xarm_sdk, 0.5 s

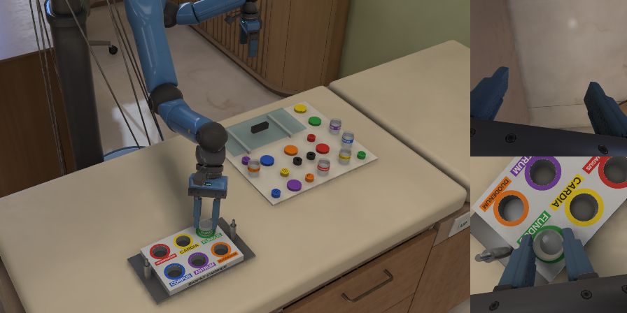R 120 -804 835, -19 -46 -87, -92 39 0, 35. L 529 67 816, 0 0 -100, 0 100 0, 94. Base. Camera -171 -1821 1925, 26 73 -63, 95 -30 4
right.set_servo_cartesian([119.6, -804.5, 835.0, 179.9, -29.9, -112.6])
right.set_gripper_position(315)
left.set_servo_cartesian([529.4, 67.3, 815.7, 180.0, 0.0, -180.0])
left.set_gripper_position(850)
base.move(0.0, 0.0, 0.0)

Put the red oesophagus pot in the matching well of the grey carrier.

right.set_servo_cartesian([120.8, -804.3, 838.4, 179.9, -29.9, -112.6])
right.set_gripper_position(432)
left.set_servo_cartesian([529.4, 67.2, 815.7, 180.0, 0.0, -180.0])
base.move(-0.1, 0.2, 0.0)
